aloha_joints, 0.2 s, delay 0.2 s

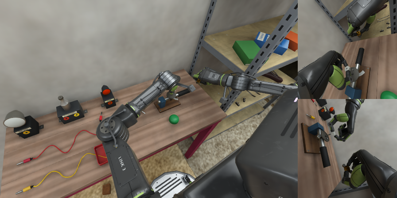R joints 117 92 -129 127 30 -25 27, 476 -344 137, 59 -17 -79, 69 61 39, 8, tips 17 28 106, 18 59 108, 6 44 67, -10 41 59, -22 40 54. L joints 79 0 -79 80 59 -60 27, 496 -189 117, 6 -8 -100, -59 80 -9, 6, tips 18 -32 106, 18 -61 108, 6 -45 62, -10 -43 56, -22 -42 51. Torso joints 358. Base. Camera 108 217 737, 51 -33 -79, -51 -86 2
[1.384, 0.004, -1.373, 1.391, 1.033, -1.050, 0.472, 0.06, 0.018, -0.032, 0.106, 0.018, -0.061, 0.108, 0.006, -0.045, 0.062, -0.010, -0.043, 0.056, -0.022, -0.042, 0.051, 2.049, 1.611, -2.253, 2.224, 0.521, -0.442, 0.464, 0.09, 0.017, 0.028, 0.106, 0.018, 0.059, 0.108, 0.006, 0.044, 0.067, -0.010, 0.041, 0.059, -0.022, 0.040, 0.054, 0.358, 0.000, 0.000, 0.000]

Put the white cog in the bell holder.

[1.417, -0.023, -1.461, 1.332, 1.085, -0.975, 0.483, 0.00, 0.018, -0.036, 0.104, 0.019, -0.054, 0.104, 0.006, -0.045, 0.063, -0.011, -0.043, 0.056, -0.021, -0.041, 0.052, 2.050, 1.611, -2.252, 2.224, 0.526, -0.442, 0.460, 0.04, 0.016, 0.031, 0.105, 0.018, 0.055, 0.107, 0.006, 0.044, 0.067, -0.010, 0.041, 0.059, -0.021, 0.040, 0.054, 0.358, 0.000, 0.000, 0.000]
